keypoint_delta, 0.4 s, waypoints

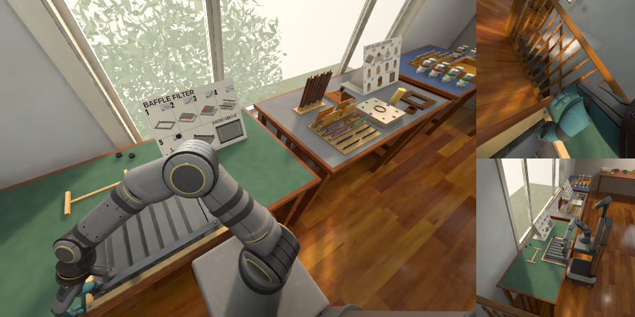R -395 597 20, 0 100 1, -59 0 -81, 46, tips 12 5 104, 20 63 106, 6 64 106. Base. Camera 650, 0 76 65, 100 0 0

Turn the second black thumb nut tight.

R479500493484500496516500506t503514501m500499500 B500500500
